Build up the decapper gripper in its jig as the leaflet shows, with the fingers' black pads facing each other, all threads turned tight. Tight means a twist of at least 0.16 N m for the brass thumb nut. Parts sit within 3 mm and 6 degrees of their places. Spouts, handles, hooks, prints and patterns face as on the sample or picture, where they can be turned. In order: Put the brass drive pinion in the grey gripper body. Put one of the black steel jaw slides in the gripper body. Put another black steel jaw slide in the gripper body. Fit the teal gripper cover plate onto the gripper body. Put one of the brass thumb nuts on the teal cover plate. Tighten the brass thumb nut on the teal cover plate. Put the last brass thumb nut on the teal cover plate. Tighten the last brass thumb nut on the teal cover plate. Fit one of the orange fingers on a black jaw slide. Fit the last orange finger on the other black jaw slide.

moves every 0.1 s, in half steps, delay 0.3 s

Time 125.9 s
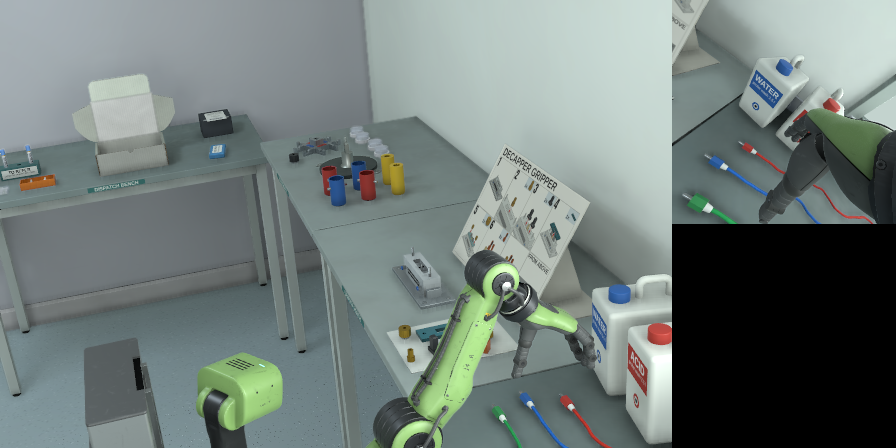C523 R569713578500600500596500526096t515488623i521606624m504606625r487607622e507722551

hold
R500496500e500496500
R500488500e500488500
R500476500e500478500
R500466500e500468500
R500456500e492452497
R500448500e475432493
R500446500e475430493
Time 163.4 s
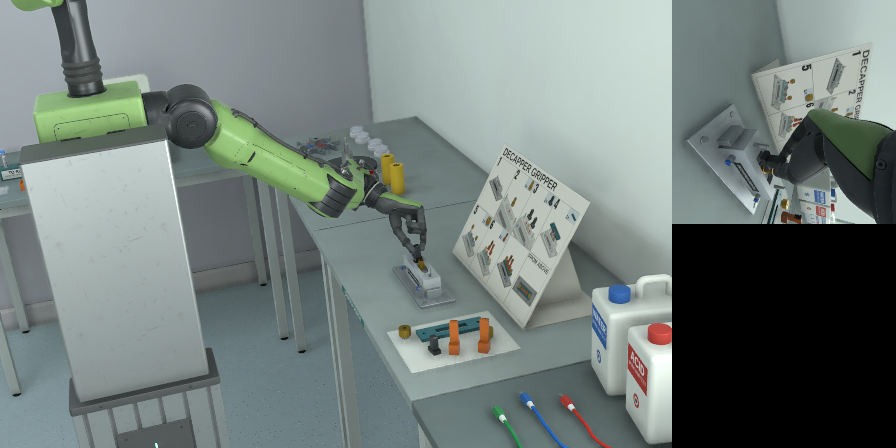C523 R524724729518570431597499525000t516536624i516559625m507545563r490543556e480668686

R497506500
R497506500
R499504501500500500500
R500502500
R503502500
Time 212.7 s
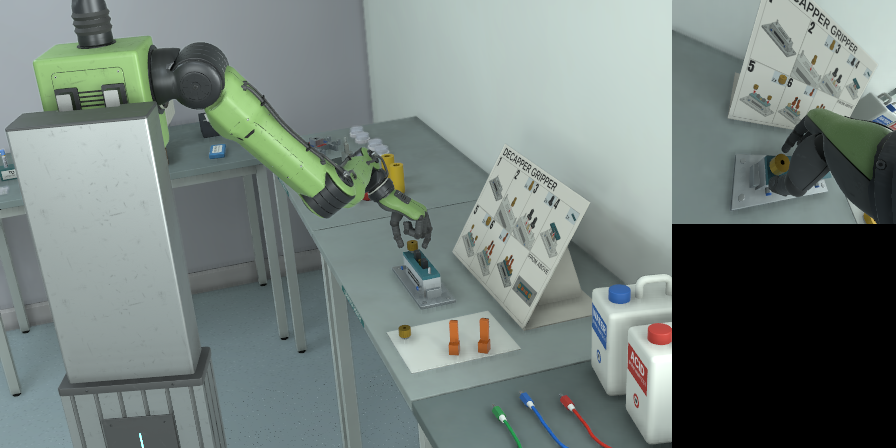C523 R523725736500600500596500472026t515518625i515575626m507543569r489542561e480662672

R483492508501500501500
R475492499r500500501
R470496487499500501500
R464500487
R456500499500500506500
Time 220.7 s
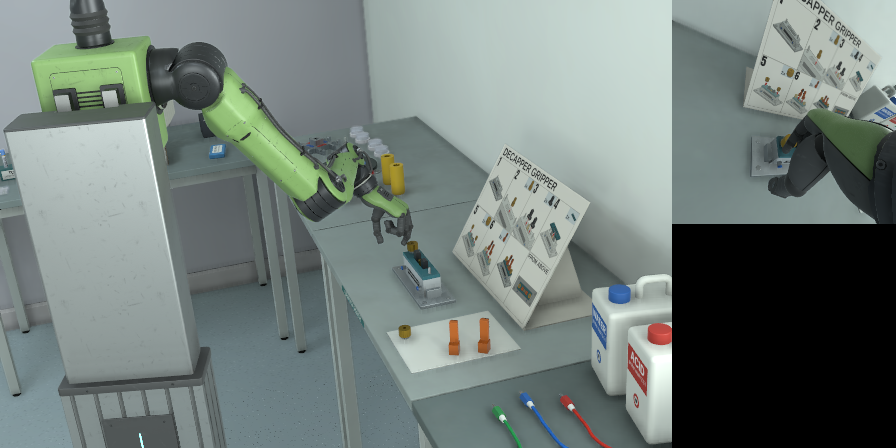C523 R513723742494600502596506472026t515517625i515573625m507544574r490541566e476665674

R512502462496500496500i499508501
R492502459495502497500i498507500
R472500472i498502500
R462498491500502503500i499499500
R463498512501500504500
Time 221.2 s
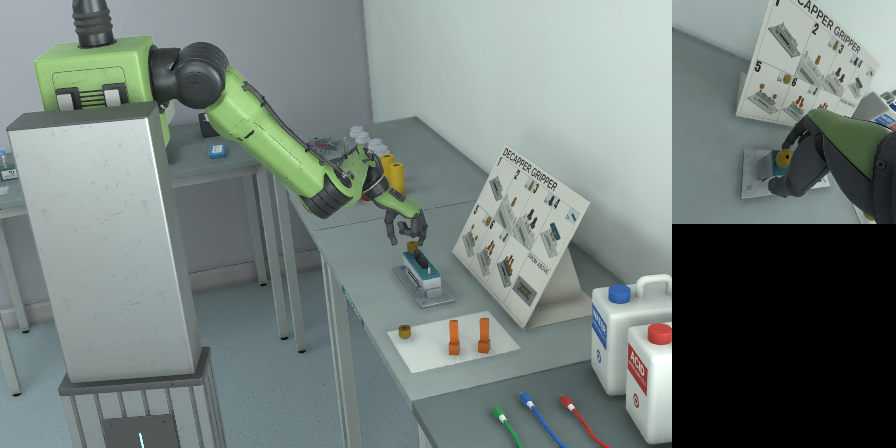C523 R520724737498600500596502473029t515517625i516579626m507544574r490541566e479663673

R470498524503500506500i500497500
R483498520i501495500
R495500512501498501500i502494500
Ri502496500
hold
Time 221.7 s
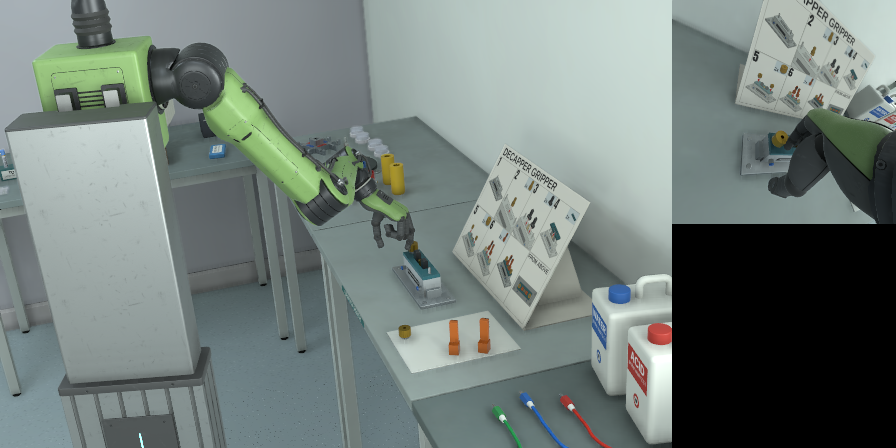C523 R511724737495600501596505471030t515517625i513580625m507544574r490541566e477665670

hold
R500500503i501501500
R505500514501500501500
R510500526
R524502524503498500500i500503501
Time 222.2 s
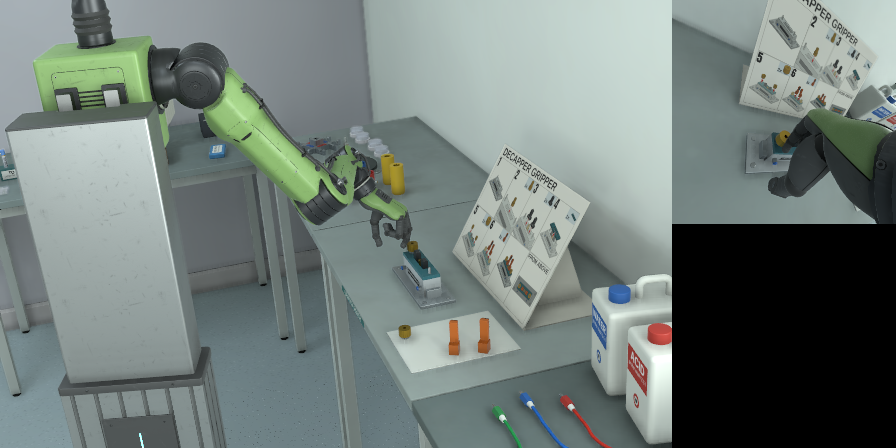C523 R511724738495600501596505472027t515517625i515574625m507544574r490541566e476665671

R538504512500498497500i500504501
R540502494499500496500i500506501
R532502476497502494500i499509501
R516502464497502494500
R497502460496502496500i498507500
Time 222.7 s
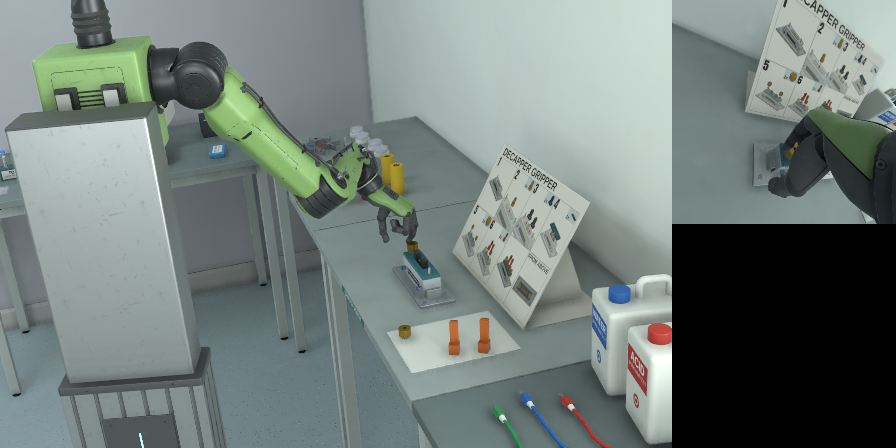C523 R516724743495600502596505473025t515517625i516571625m507544574r490541566e477664676

R475500472
R464498490499500501500i500498499
R461500508500500506500i500496500
R469500525503500506500i500494500
R485498535504498504500i501493500
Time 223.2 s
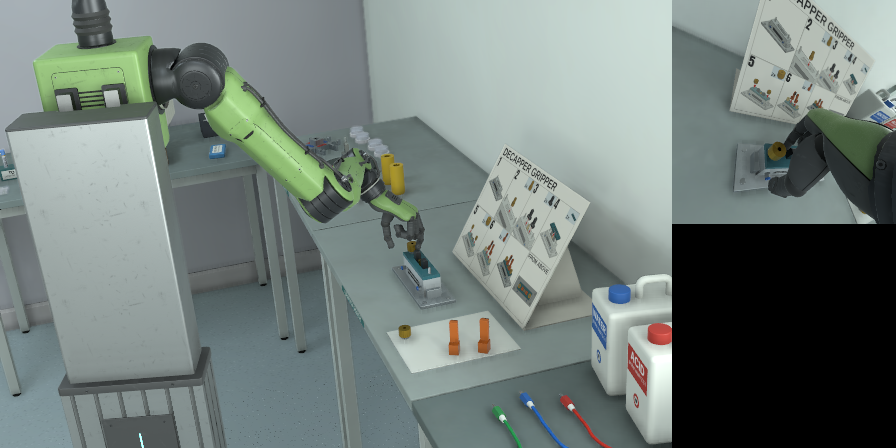C523 R517724735499600500596502472030t515517625i515581626m507544574r490541566e479664670

R502498538504498504500
R525498537504496502500i502496500
R539502519500498497500
R540502494499500496500i501503500
R531502475497500494500i501505500
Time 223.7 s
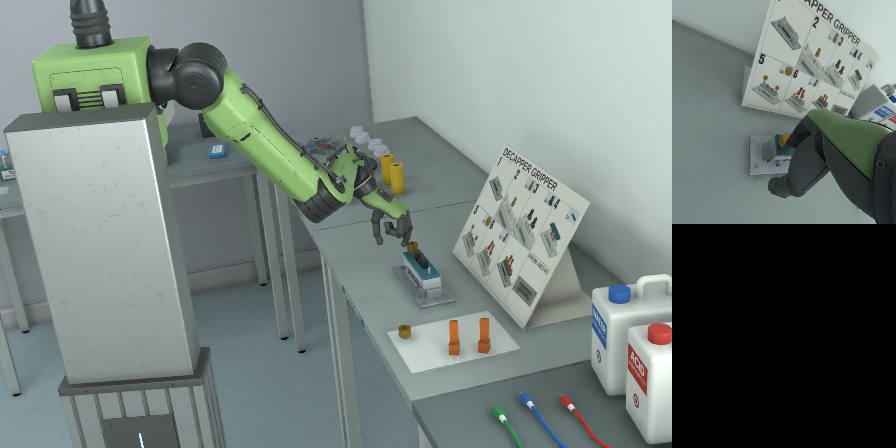C523 R512724741494600503596506472026t515517625i515573625m507544574r490541566e476665673

R516502464497500494500i500507500
R498502459496502496500i499507500
R476500468i498503500
R461498487499502501500i498500500
R460498506500500506500i498498500
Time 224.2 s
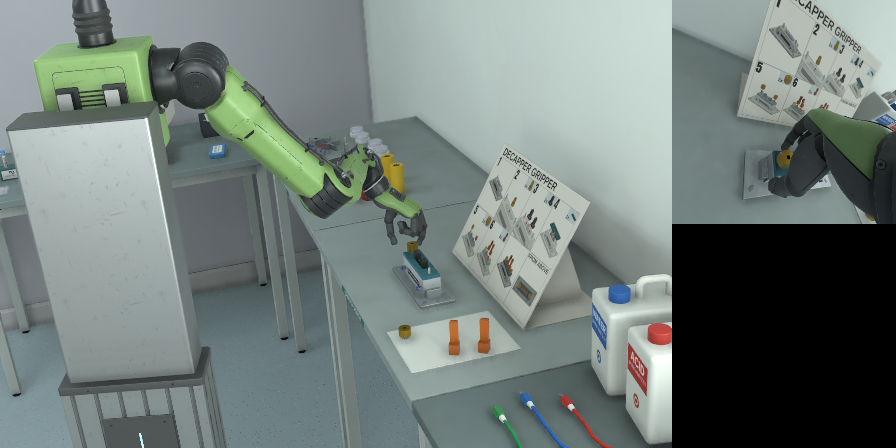C523 R520724738498600501596502473028t515517625i517578625m507544574r490541566e479663673

R468498524503500506500i499496500
R485498535504498504500i501495500
R502500538504498504500i502494500
R524500535503498500500
R539502519
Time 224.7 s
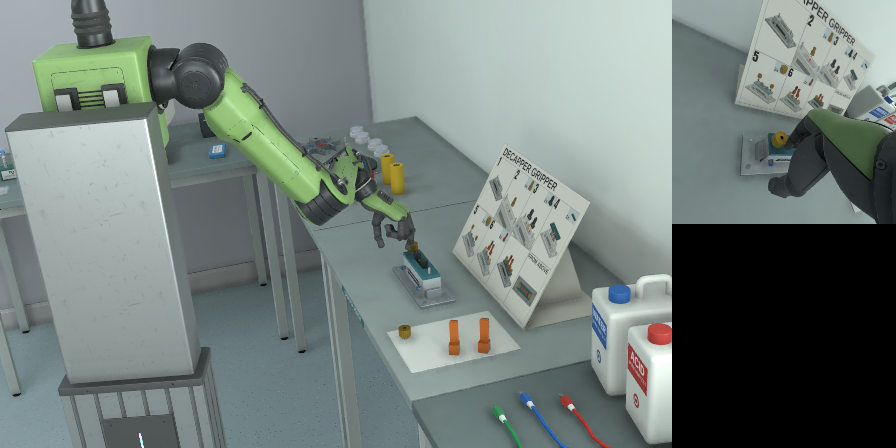C523 R512724737495600501596505471029t515517625i513580625m507544574r490541566e477665670

R540502497499498496500
R535502476497500494500i500507501
R519502464497502494500i499509502
R502502458496502496500i498510501
R495504467496502498500i498505500
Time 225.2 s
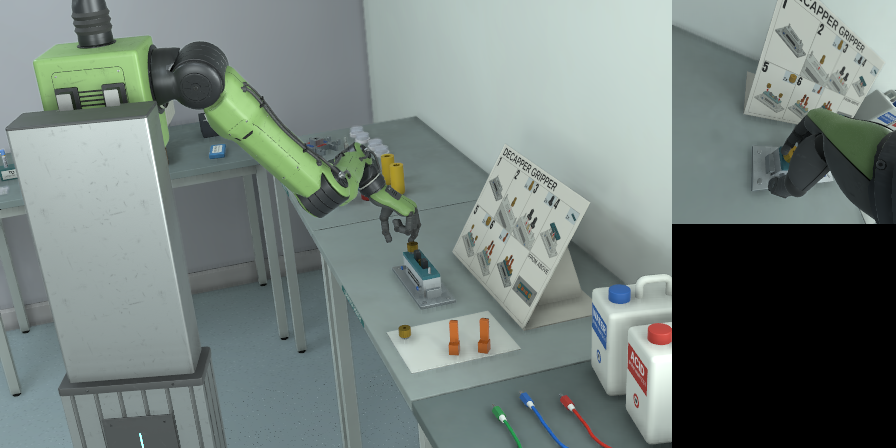C523 R518724742496600502596504473024t515517625i516569624m507544574r490541566e477663676

Ri499501500
Ri500498500
R500500503i500497500
hold
R495500497i500498500
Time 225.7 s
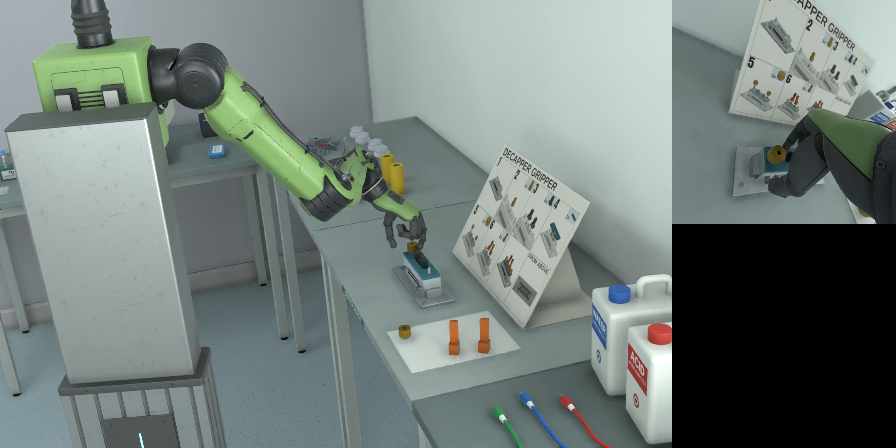C523 R519724735499600500596501472030t515517625i515580626m507544574r490541566e479663671

R490500495
R488500495
R487500498i500498499
R487500501i501497499
R489500502
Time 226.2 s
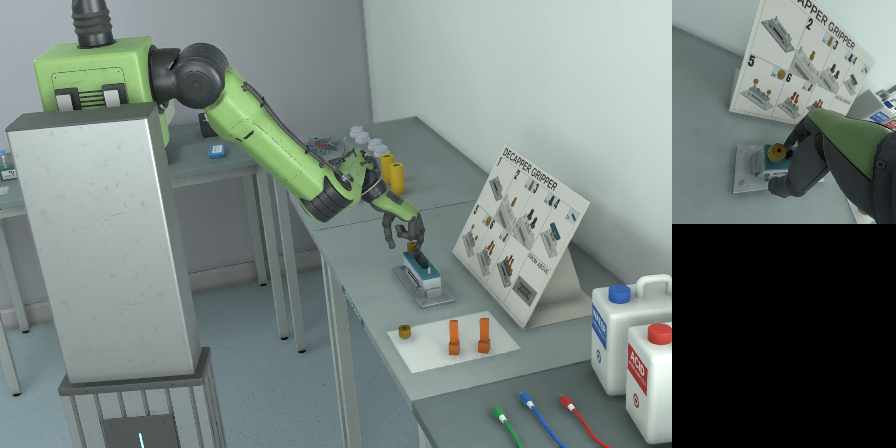C523 R518724735499600500596501472029t515517625i515578626m507544574r490541566e479664670

R487498504501500501500i501496500
R486498505i501494500
R486498505
R487498506500498503500i501492500
R490500509i501493499
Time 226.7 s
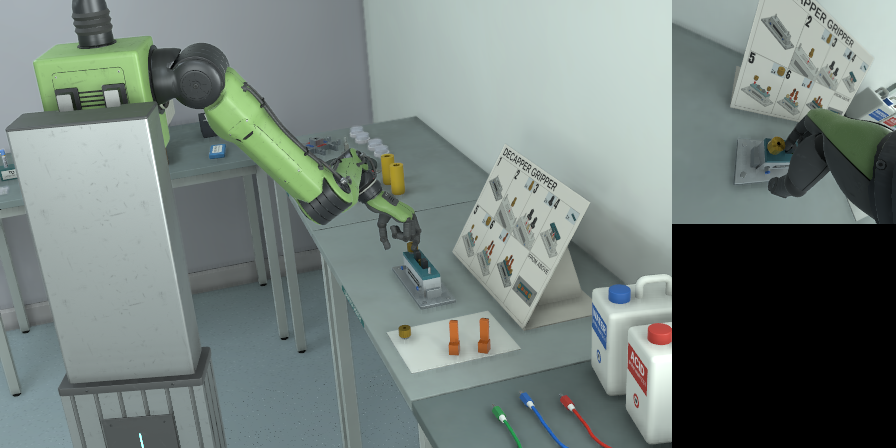C523 R515724735498600500596502472030t515517625i515580625m507544574r490541566e478664669

R491500511
R494500511501500501500
R494500511501500501500i501501500
R494500511501500501500i500504501
R495500510
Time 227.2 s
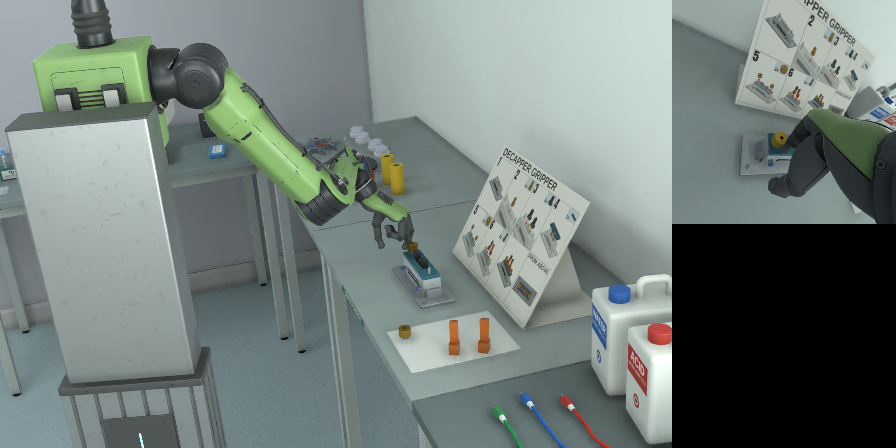C523 R512724736496600501596504472026t515517625i515572625m507544574r490541566e477665670

R497500511501498501500i500504501
R499500511i500504501
R502500511501500501500
R505500512
R507500510i500503500
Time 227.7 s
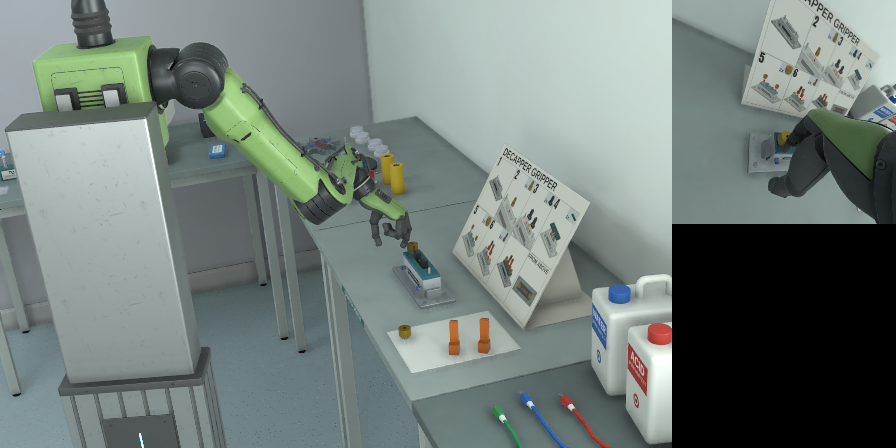C523 R511724739494600502596506473027t515517625i515575626m507544574r490541566e476665672

R509500508
R511500506501500499500i499503499
R511500506
R511500503
R511502501
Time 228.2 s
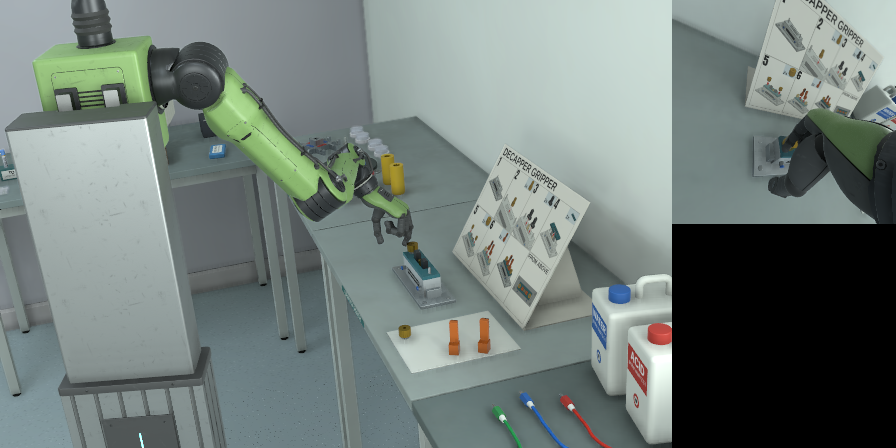C523 R512724742494600502596507473027t515517625i515575626m507544574r490541566e476665674

R513502499i500506501
R514500498499500499500i500507501
R516500497i500509501
R514502495500500497500i499511501
R512502492
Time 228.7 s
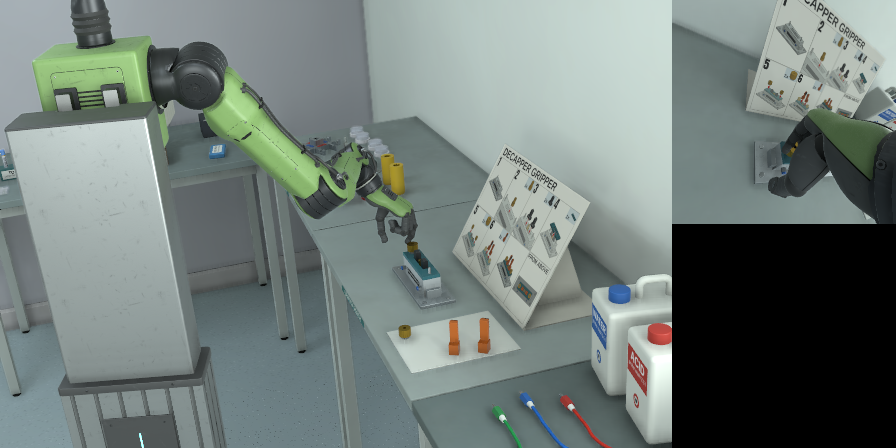C523 R515724743495600503596506473025t515517625i515572625m507544574r490541566e476664676

R510502491499500499500i498508500
R511502488i498508500
R509502486499500499500
R505500488499500499500i499501500
R503500489499502499500i500497500
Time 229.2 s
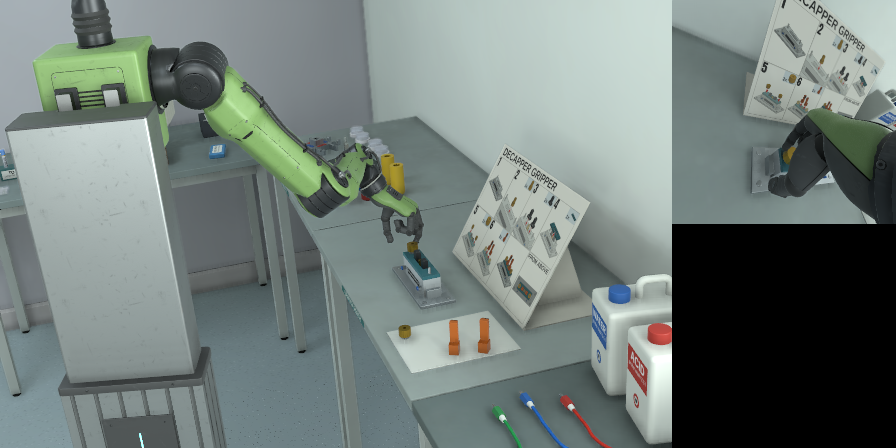C523 R518724742496600503596504473030t515517625i515580626m507544574r490541566e477663676

R502500490499502499500i501494500
R502500490499500499500i501494500
R499500490499500499500i501495500
R495500488
R494500487499500499500i501496500
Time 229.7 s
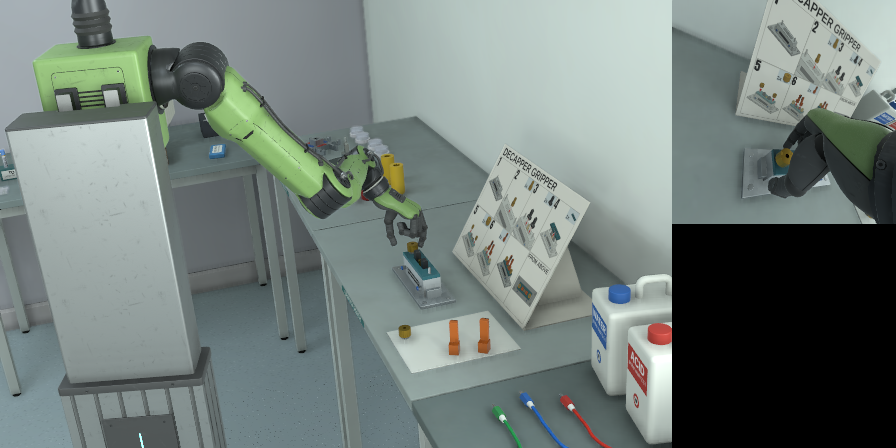C523 R520724739498600501596502472030t515517625i515580626m507544574r490541566e478663673

R492498491
R490500495i500496500
R489500494i500495499
R486500494499500501500i500494499
R485500498i500494499
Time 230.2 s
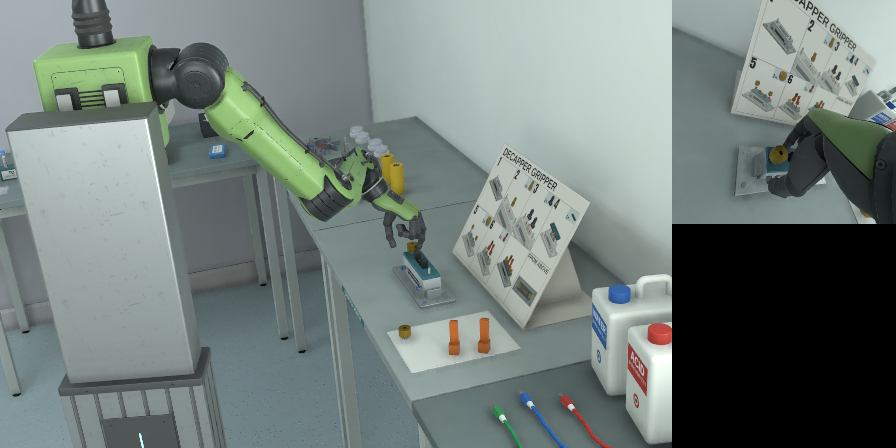C523 R519724736499600501596501472029t515517625i516579626m507544574r490541566e479663671

R486500502
R487498504
R487498504501500501500
R487498506i502495500
R488498508
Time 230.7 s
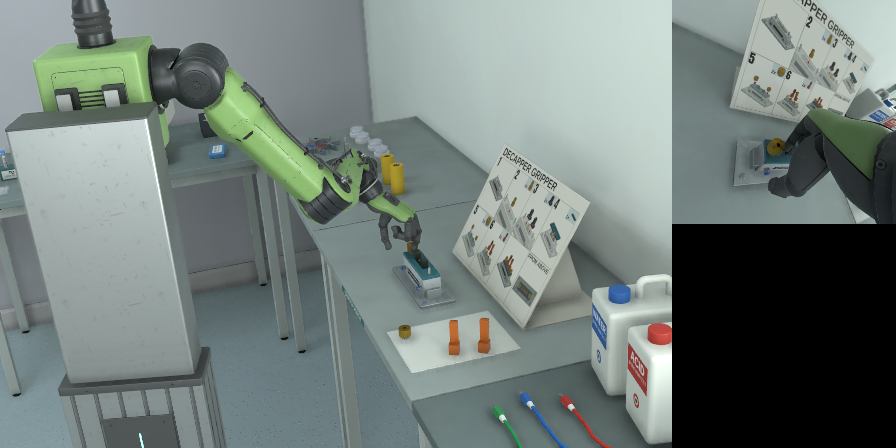C523 R516725734498600500596502472028t515517625i514577625m507544574r490541566e478664669

R491500508501500501500
R491500511
R491500511501498501500i501499500
R492500512501498501500i501501500
R492500512i500502500
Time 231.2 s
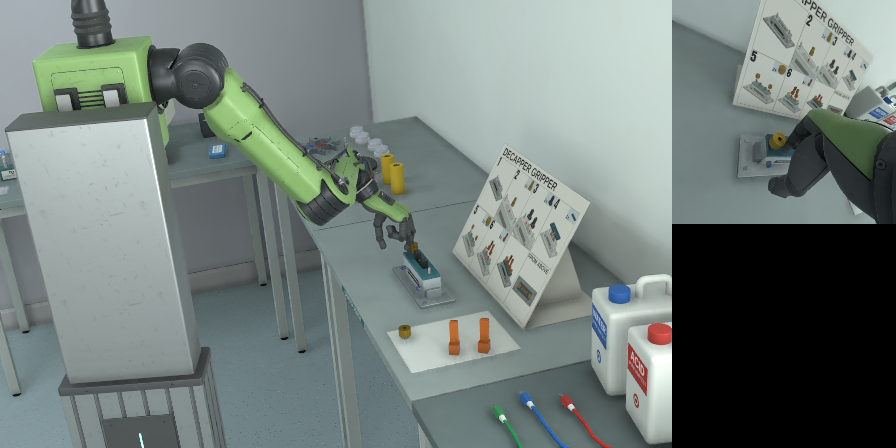C523 R513724735497600501596503472026t515517625i515573625m507544574r490541566e477665669

R495500512501500501500i500503500
R495500510i499503500
R497500505
R500500503500500500500
hold
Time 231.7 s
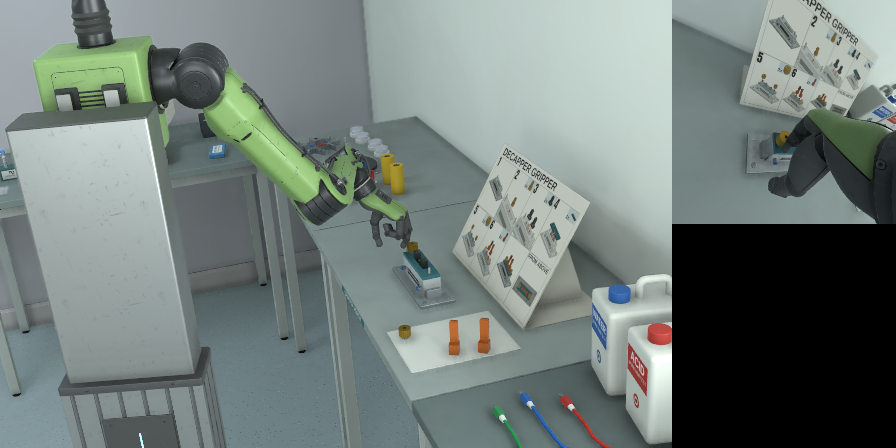C523 R511724738495600502596505472026t515517625i516574625m507544574r490541566e476665671

R500500500i500501501
Ri500502501
R501500504
R502500509i500502500
R504500513501498501500
R505500512
R508502509
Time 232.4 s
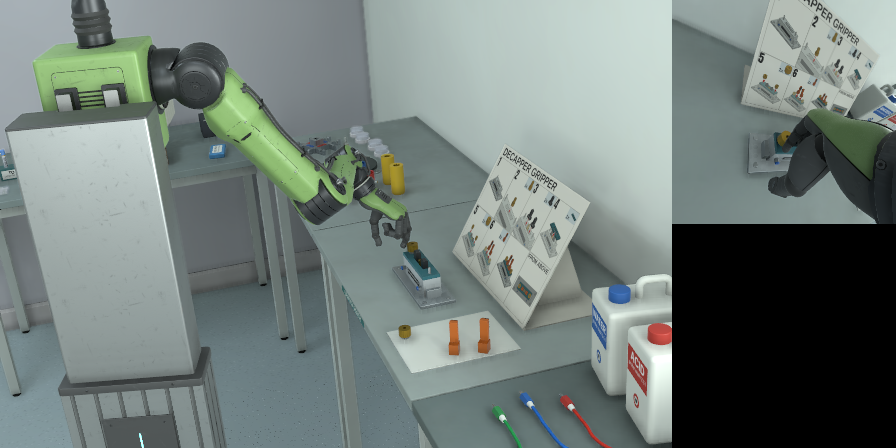C523 R511724739495600502596506472027t515517625i515575626m507544574r490541566e476665672

R509502508
R510500505
R511500503i501504500
R511500503501500499500i500505500
R513500502
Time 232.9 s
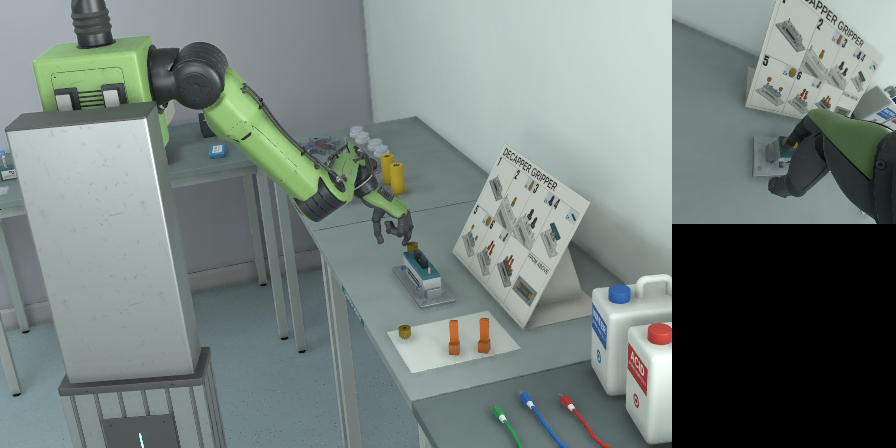C523 R512724742494600502596507473027t515517625i515574625m507544574r490541566e476665674

R513502499i499506500
R512502495499500499500i499506500
R512500495
R512502492499502499500
R512502489499502499500i499507500
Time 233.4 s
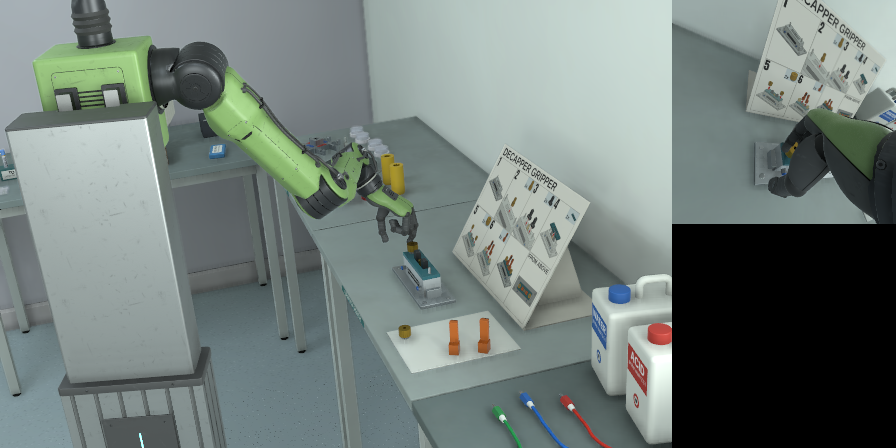C523 R515724743495600503596506473027t515517625i516575625m507544574r490541566e477664676

R509502489i499505500
R509500489499500499500i498503500
R506500489499500499500
R503500489499500499500i499498500
R503500489499502499500i500497500
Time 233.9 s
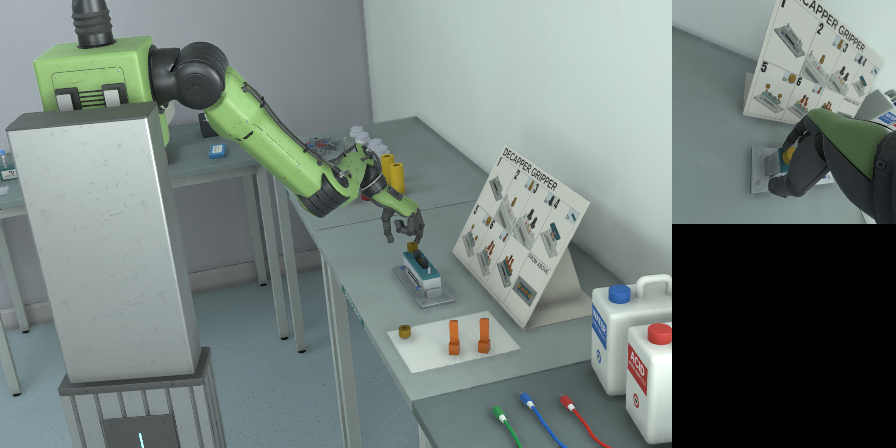C523 R518724742496600503596504473030t515517625i516580625m507544574r490541566e478663675

R503500489499502499500i500496500
R499500490499500499500i500496500
R496500490499500499500
R495500488i501496500
R493500490
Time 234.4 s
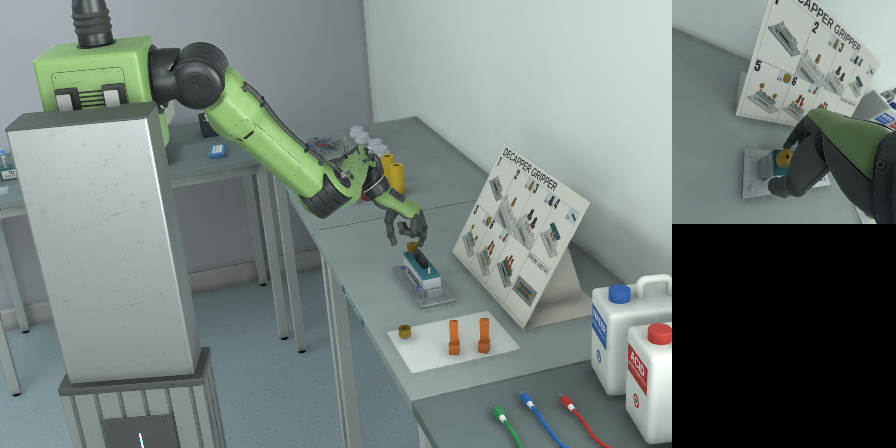C523 R520724739498600501596502472029t515517625i514580625m507544574r490541566e479663673

R491498492i501496500
R491500492
R489500494499500501500i500495500
R486498496i500494500
R486498499
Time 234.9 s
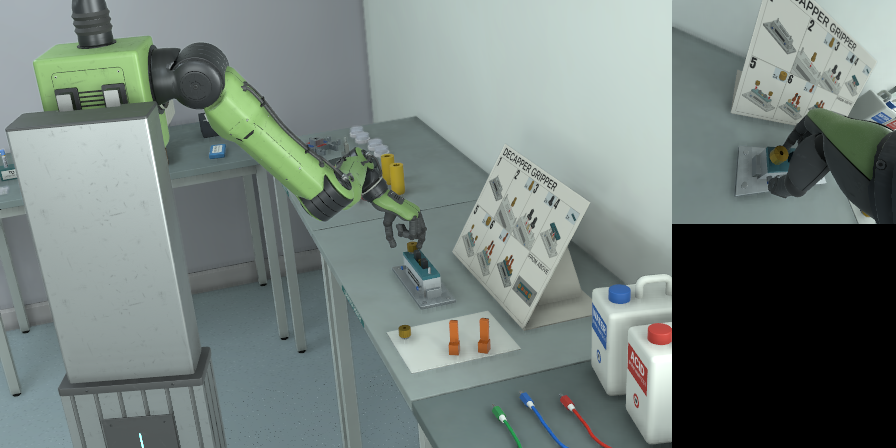C523 R519724736499600501596501472029t515517625i515579626m507544574r490541566e479663671

R487500501i501494499
R487500504
R487500504501500501500i502495499
R487498506
R488498508
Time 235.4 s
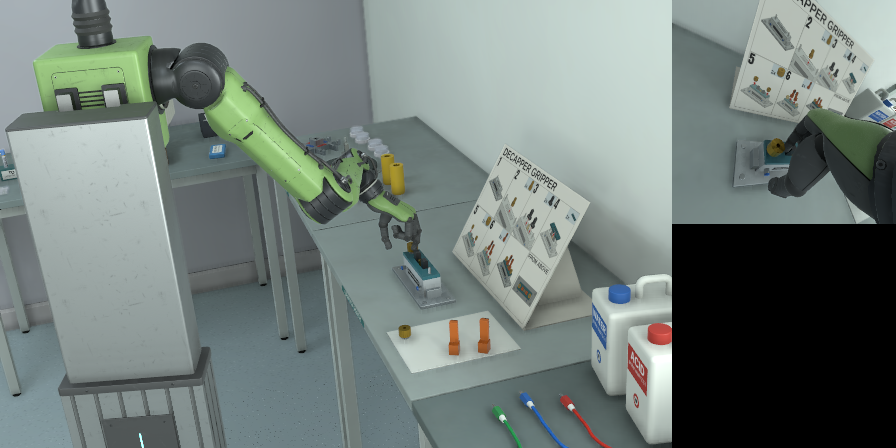C523 R516724734498600500596502472028t515517625i514577626m507544574r490541566e478664669

R490498509501498501500
R490500509i500501500
R492500509501500501500
R494500511i500502501
R495500512501500501500i500502501
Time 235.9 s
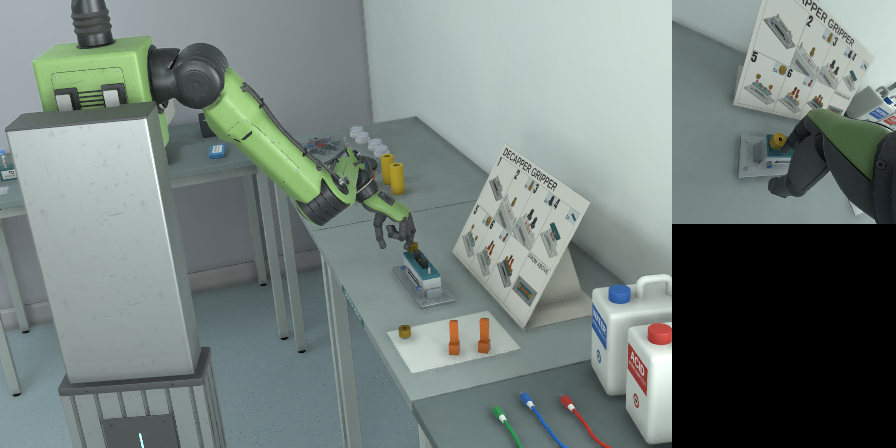C523 R513724735497600501596503472026t515517625i516572625m507544574r490541566e477665669

R495500512i500503501
R497502511500498503500i500503500
R501502510
R502500511501500501500i500502500
R504498510i500503500
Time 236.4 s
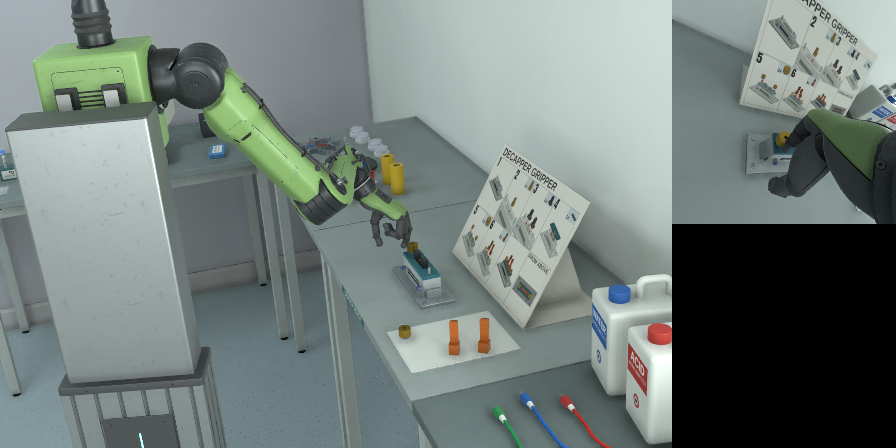C523 R511724738495600502596505472027t515517625i515575626m507544574r490541566e476665671

R505500509
R508500509
R509500508501500499500
R510500505
R511502503
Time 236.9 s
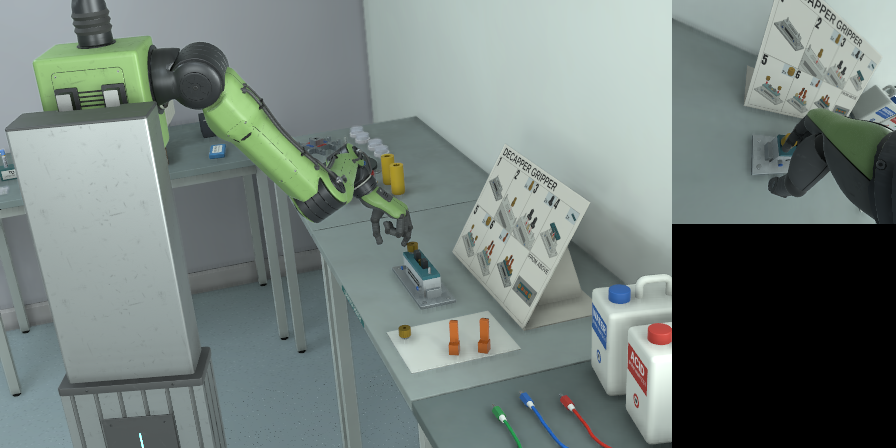C523 R512724741494600502596507473027t515517625i515575625m507544574r490541566e476665674

R513500502i500504501
R513500499
R513500496i499506501
R513502496499500499500
R512502495i499506500
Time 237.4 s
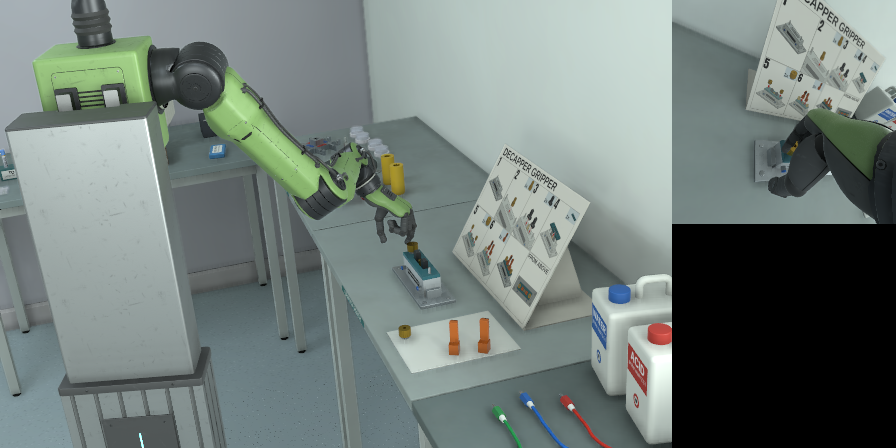C523 R514724743494600503596506473026t515517625i516573625m507544574r490541566e476664676

R512502492499500499500i499507500
R512500489i498508500
R509500489499500499500
R506500489
Ri499499499
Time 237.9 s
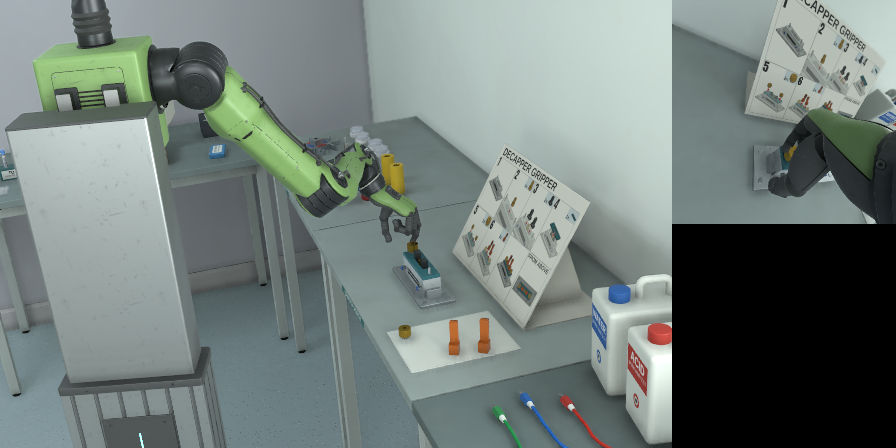C523 R517724743496600502596505473028t515517625i516576626m507544574r490541566e477663676

Ri500498499
R500500500500502500500i500497499
Ri500496500
R499500499500500500500i500495500
R499494499499498499500
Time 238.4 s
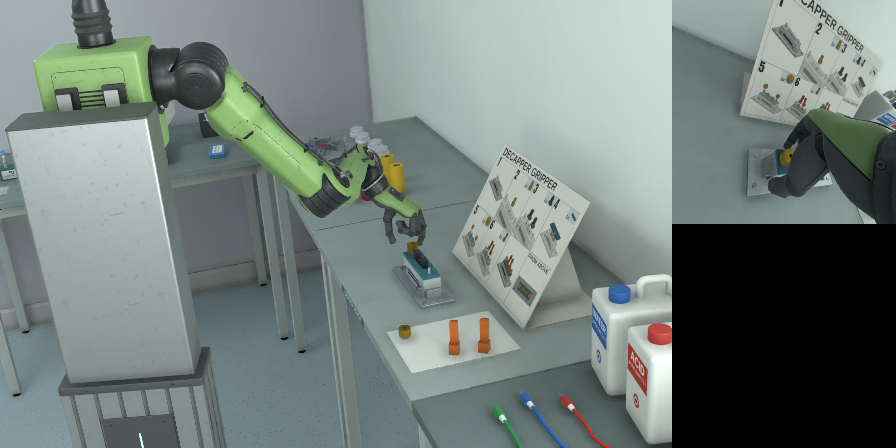C523 R519724741497600502596504473030t515517625i514582625m507544574r490541566e478663675

R500482497497494497500i501495500
R502474496495488497500i501494500
R505480493489478497500
R509490492487470498500i500500501
R510500493487466498500i500502500
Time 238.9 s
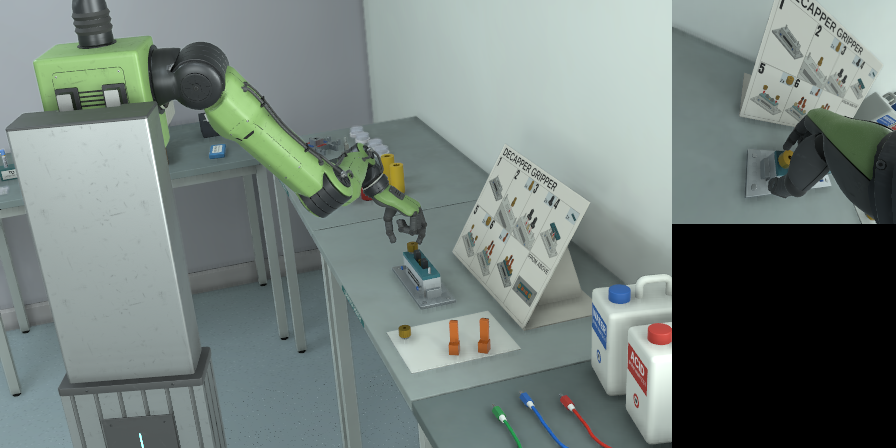C523 R519723741497600501597503474029t515517625i515578625m507544574r490541566e479663674

R510504493487466498500t500505500i500496500
R509510492487466498500t500506500
R506518492490470498500t500503500i500498500
R503524495496480501500t500510498i501491498m500500499r500500499
R502526496t500503499i500498499m499500500r499500500
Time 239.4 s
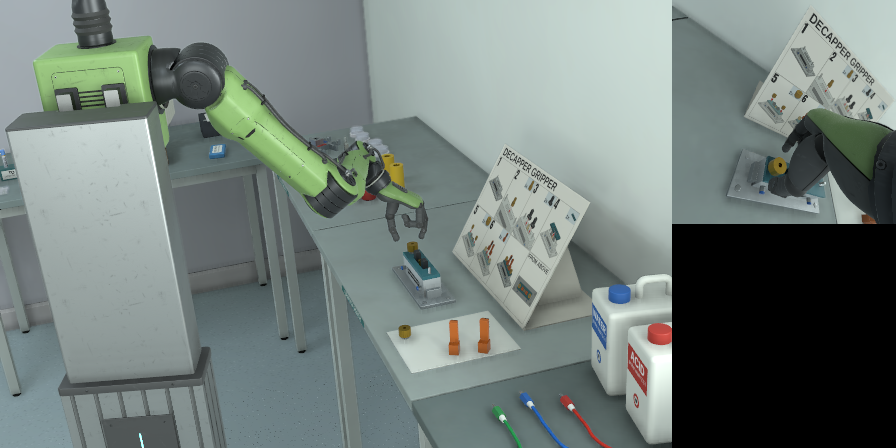C523 R522720738501599490600499501026t515518625i515575625m507544574r490541566e481662670

R500516500t499500500i500501500
Rt500496501i499504501m500500501
hold
Rt500505500i499497500
Ri500496500
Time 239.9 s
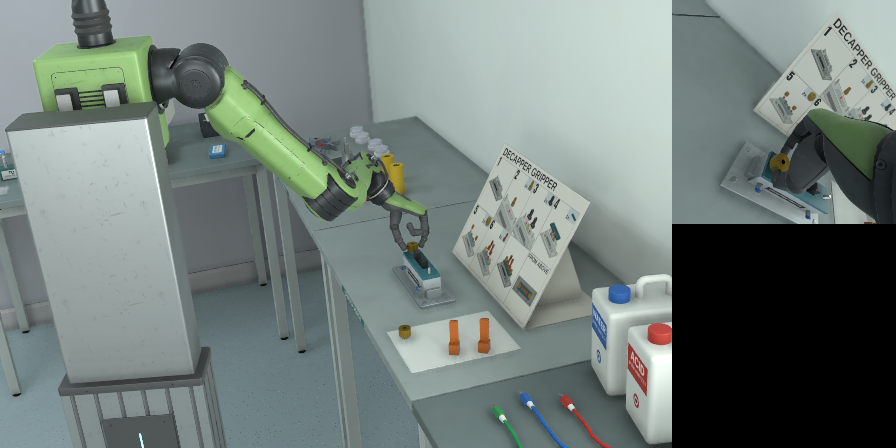C523 R523726737502599485599500517016t515525624i516569624m506544574r490541566e481662668

R500500500t500506500i500496500
Rt500505500i500496500
Rt500499500i500496500
Ri500496500
Rt500504499i500498499
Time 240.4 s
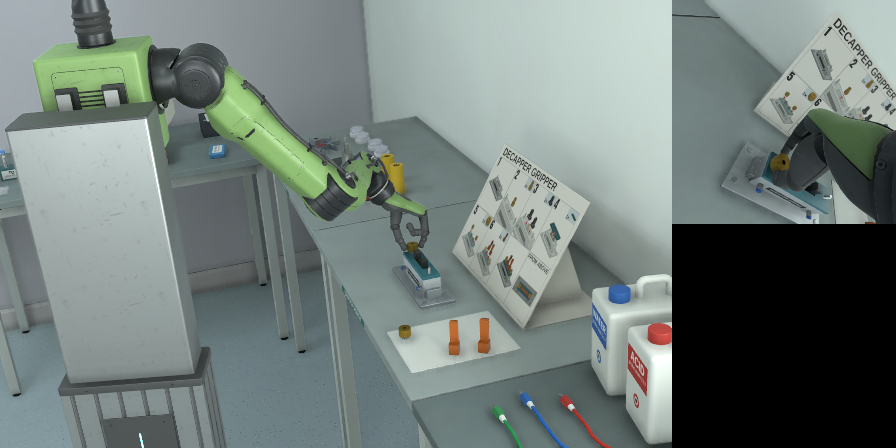C523 R523726737502599486599500516012t515528625i515567625m507543574r489541566e481662668

Rt501516496i502488496m500500498r501500498
Rt503526492i504478492m500500497r501500497
Rt503529489i505474490m500500497
R500500500501502499500m500500497r500500497
R500500500506514500500i502474489m500500497r500500497
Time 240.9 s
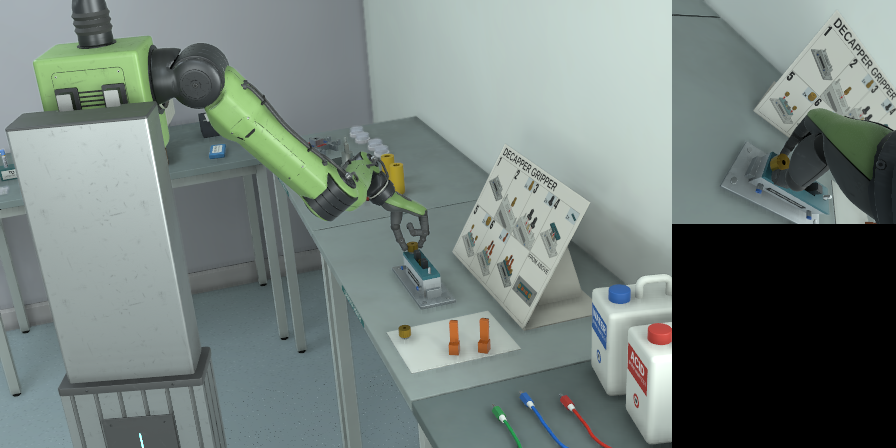C523 R523726737502599486599500516010t515529624i515564625m507544573r490541565e481662668

R501500501508526500500t506528489m500500497
R500500500508530500500t509528489m500500497r500500497
R500500497510530499500t510529489i503476490m500500497
R499498496510530499500m500500497r500501497
R499498499511530498500
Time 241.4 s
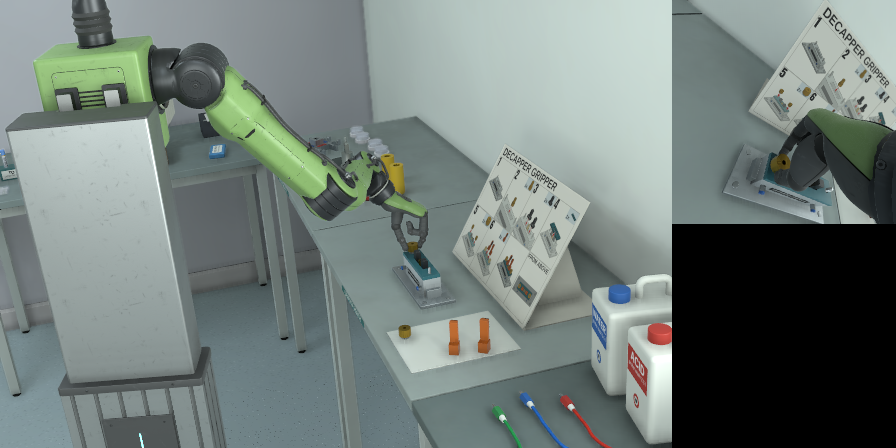C523 R523726737500599490600500504008t511529624i516562625m507544568r490541560e481662669

R501498504511530498500t512527489i489476488m500501497r500501498
R503498506510530499500t515526489i489476487r499501499
R501498501509530498500t518527489r499501499
R500498497509530498500t518529488i498476489
R499498496509530498500i502477490r500501499
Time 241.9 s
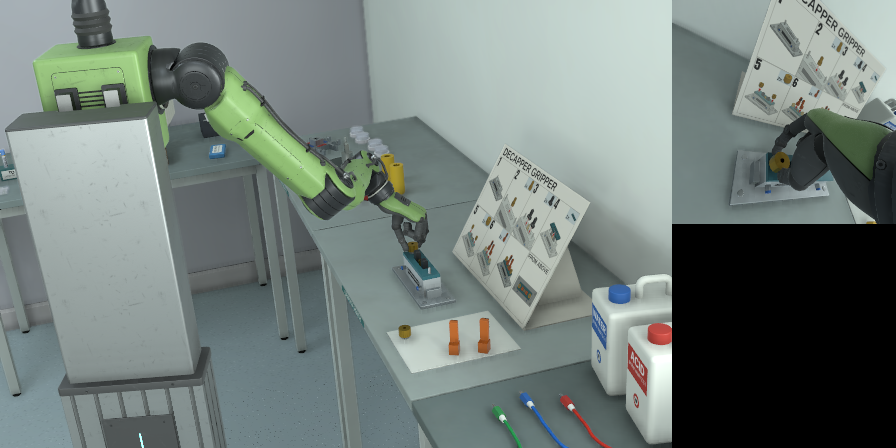C523 R523726736500600500597500476005t508532623i525561625m507544564r490542557e480663671

R499498499507530499500
R500498503504530499500t510530488i499475489
R501498501504530499500i501476490
R500498500504530499500i504478492
R499498499503528497500
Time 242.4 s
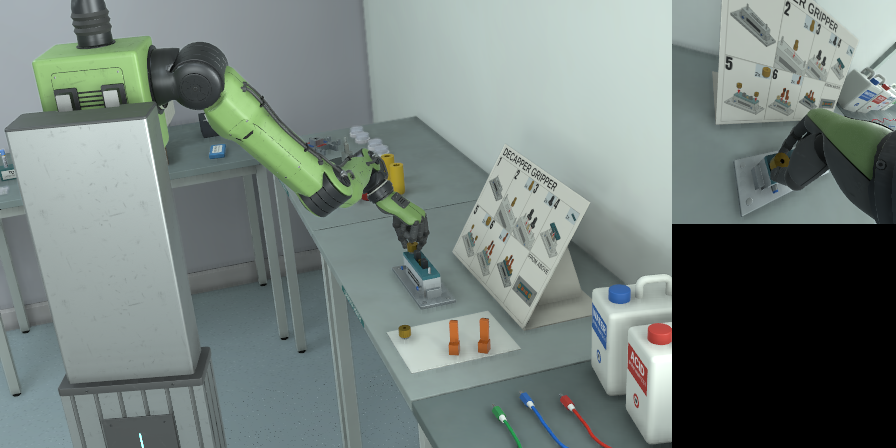C523 R523726736502600507586502450009t517530625i517563625m507545563r490543555e479663675

R497498497501516499500t498523491i504477491
Rt490512495i505476490
Rt490503499
Rt492502500i504479491
R496498501500500500500 B500500500
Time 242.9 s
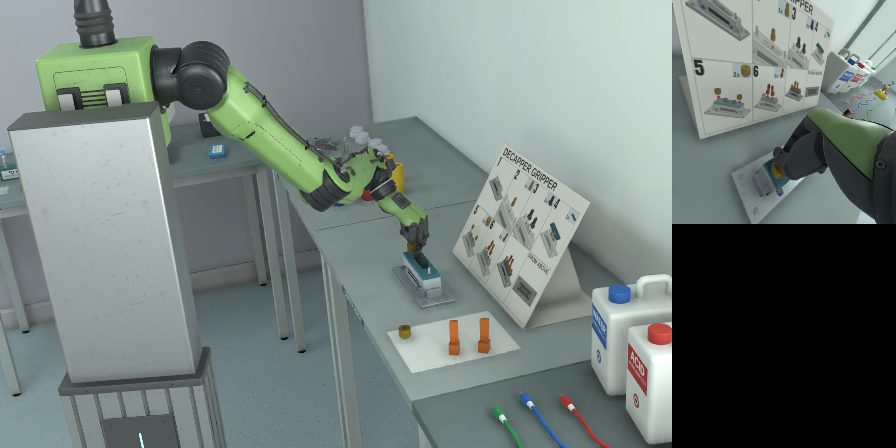C523 R524726736505599509574502433000t527556615i516557623m507545563r490543555e478662680

Rt493503500i504478490
Rt493504499
Ri504479490
Rt493505498i504478490
R499498501500500500500
